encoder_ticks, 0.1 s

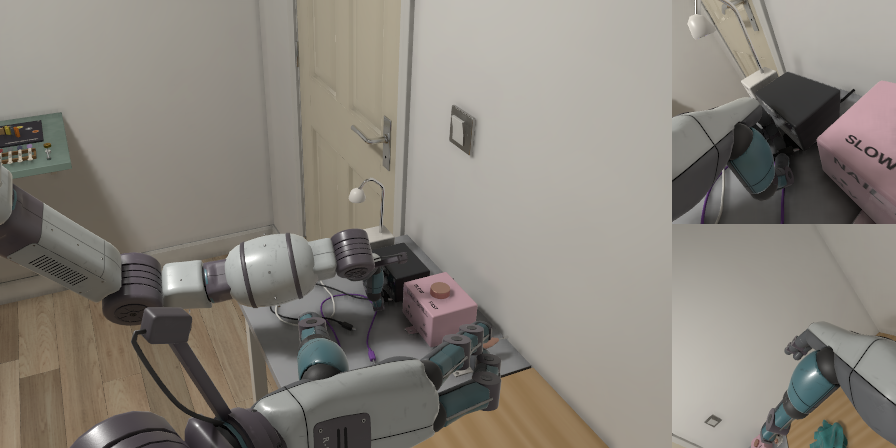R joints 33 68 3 121 -95 44 -101, 628 -307 611, 30 92 -26, 95 -31 2, 119, tips 21 -14 152, 30 130 154, 6 130 155. L joints 37 23 -5 74 -12 -84 88, 758 534 -1, 21 -2 -98, -6 -100 1, 0, tips 25 -43 132, 28 -71 135, 9 -54 87. Torso joints 551. Base. Camera 541 -753 994, 8 85 -51, 99 -10 -1
2422,2821,2084,3429,969,2549,901,119,21,-14,152,30,130,154,6,130,155,2463,2311,1988,2886,1910,1095,3053,0,25,-43,132,28,-71,135,9,-54,87,551,0,0,2048

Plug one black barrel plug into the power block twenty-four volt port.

2421,2821,2086,3430,970,2549,901,119,21,-14,152,30,130,154,6,130,155,2456,2314,1993,2908,1914,1080,3048,0,26,-48,130,29,-65,132,9,-54,83,551,0,0,2048
